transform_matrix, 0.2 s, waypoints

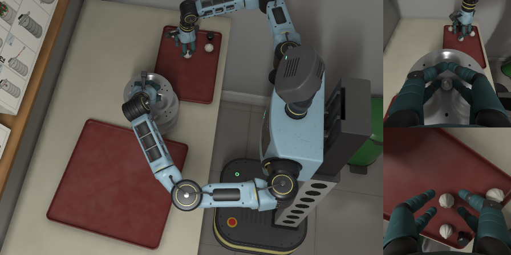R 456 -430 806, 8 4 -100, 50 -86 0, 39, tips 19 -28 131, 19 28 131, -19 27 131, -19 -27 131. L 534 -105 998, 1 -74 -67, -100 -1 0, 0, tips 19 7 130, 19 -6 131, -19 -17 131, -19 17 131. Base. Camera 305 699 2390, 4 -44 -90, -99 -14 3
right matrix: 0.860 0.504 0.075 0.456 0.503 -0.863 0.043 -0.430 0.087 0.001 -0.996 0.806; gripper: 0.039; thumb: 0.019 -0.028 0.131; index: 0.019 0.028 0.131; middle: -0.019 0.027 0.131; ring: -0.019 -0.027 0.131
left matrix: 0.008 -1.000 0.006 0.534 -0.673 -0.009 -0.740 -0.105 0.740 0.002 -0.673 0.998; gripper: 0.000; thumb: 0.019 0.007 0.130; index: 0.019 -0.006 0.131; middle: -0.019 -0.017 0.131; ring: -0.019 0.017 0.131
base: 0.000 0.000 0.000

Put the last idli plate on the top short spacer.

right matrix: 0.860 0.505 0.075 0.456 0.503 -0.863 0.044 -0.429 0.087 0.000 -0.996 0.806; middle: -0.019 0.028 0.131; ring: -0.019 -0.028 0.131
left matrix: -0.044 -0.998 -0.052 0.519 -0.672 0.069 -0.737 -0.127 0.739 0.003 -0.674 0.984; thumb: 0.019 0.005 0.130; index: 0.019 -0.002 0.129; middle: -0.019 -0.013 0.130; ring: -0.019 0.011 0.129
